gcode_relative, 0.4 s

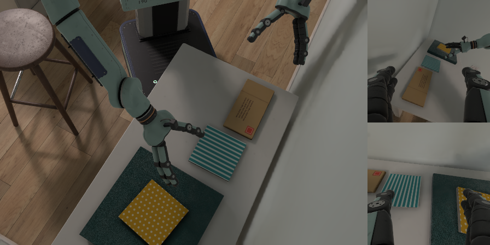R 796 -203 114, 58 48 -66, 68 -73 8, 152, tips 0 -94 176, 15 92 177, -15 92 177. L 570 167 241, 68 -57 -46, -45 -82 34, 152, tips 0 92 177, 15 -91 178, -15 -91 178. Camera 1110 -372 1150, -37 17 -91, 30 95 6

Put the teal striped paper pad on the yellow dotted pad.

T1 G91 G1 X-40.1 Y66.6 Z-36.6 A0.7 B-0.4 C3.0 S152.3
